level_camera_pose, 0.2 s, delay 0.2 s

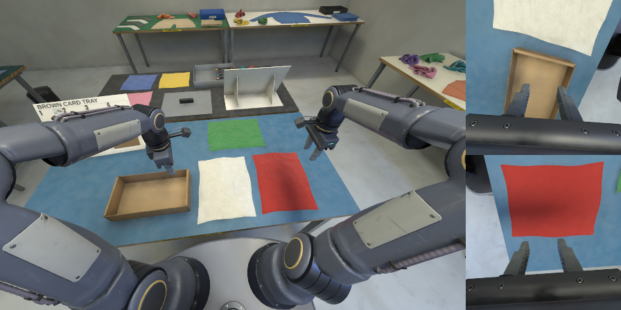R 287 478 393, 0 100 0, -13 0 99, 44. L -227 508 348, -1 100 0, 29 0 -96, 42. Base. Camera 735, 0 78 62, 100 0 0
R572620348500600500487500599044 L443627337499600500529500404042 B500500500

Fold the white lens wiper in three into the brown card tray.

R564622346 L446630336499600500528500404042
